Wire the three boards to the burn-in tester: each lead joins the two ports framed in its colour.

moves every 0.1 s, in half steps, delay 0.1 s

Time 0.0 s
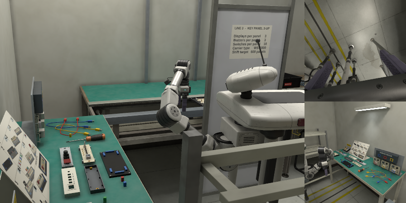C516 R546623658499600500485500599110e523608582

hold
R500498500
R500492500e500492500
R500484500e500482500
R500474500e500474500
R500468500e500468500
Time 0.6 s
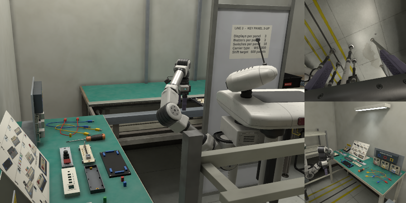C516 R546620658499600500485500599110e523605582

R500460500e500462500
R500454500e502456501
R500450500e503454503
R500454500e502456501
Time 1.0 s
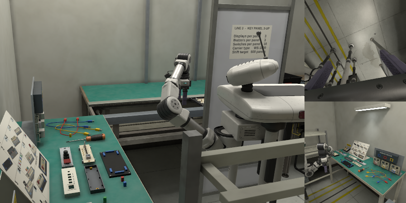C516 R546611658499600500485500599110e524596583

R500456500e500458500
R500458500e500458500
R500458500e500458500
R500458500e500458500
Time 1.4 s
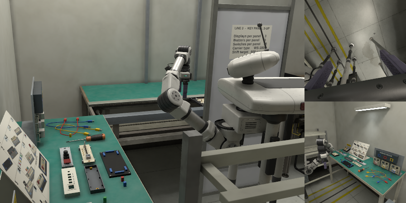C516 R546602658499600500485500599110e524587583

R500460500e500458500
R500460500e500460500
R500462500e500460500
R500458500e500460500
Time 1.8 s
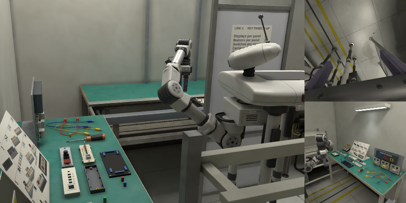C516 R546593658499600500485500599110e524579583

R500458500e500458500
R500460500e500458500
R500462500e498460499
R500458500e499458502
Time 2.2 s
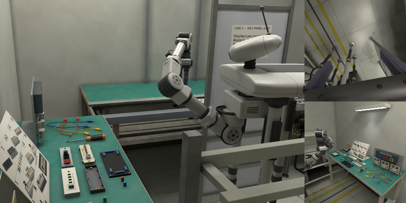C516 R546584658499600500485500599110e524570583

R500456500e500456500
R500456500e500456500
R500456500e500456500
R500454500e500456500
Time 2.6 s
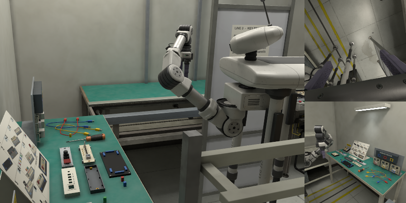C516 R546575658499600500485500599110e524560583

R500456500e500456500
R500458500e500456500
R500458500e500458500
R500460500e500460500
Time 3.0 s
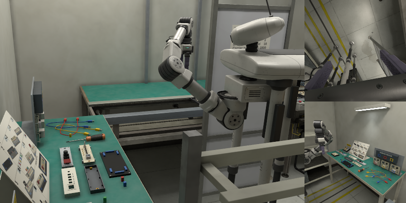C516 R546566658499600500485500599110e524551583

R500462500e500460500
R500458500e500458500
R500456500e500458500
R500458500e500458500
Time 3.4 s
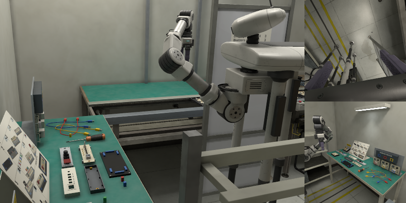C516 R546557658499600500485500599110e524542583

R500460500e500458500
R500464500e498460499
R500470500e497464497
R500478500e497472497
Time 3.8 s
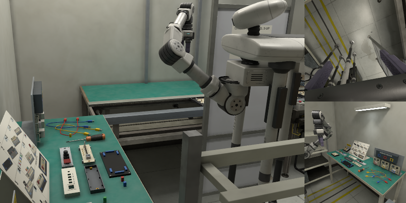C516 R546549658499600500485500599110e524534582

R500486500e498484499
hold
hold
hold
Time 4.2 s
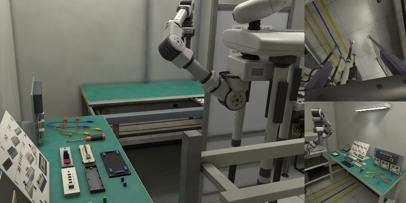C516 R546546658499600500485500599110e523532582

hold
R502498501
R504496501503502500500
R509494502504506501500
R512492502507508501500e493508505
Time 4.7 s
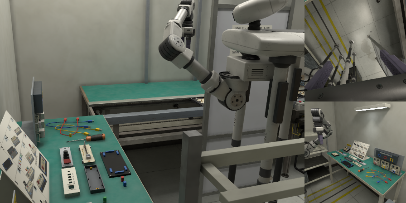C516 R546546658499600501487499599110e523532582

R515488504509508502500e491510508
R517486504512510502500e490512510
R520484504512512502500e490512510
R524482502514514501500e490514510
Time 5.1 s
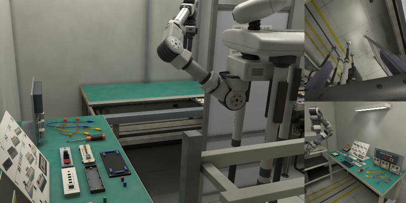C516 R550543659498600509494491599110e521535584

R527478501516516503500e488516511
R528476500519516502500e487520513
R528472497522518502500e486522514
R529470495524518502500e485524516
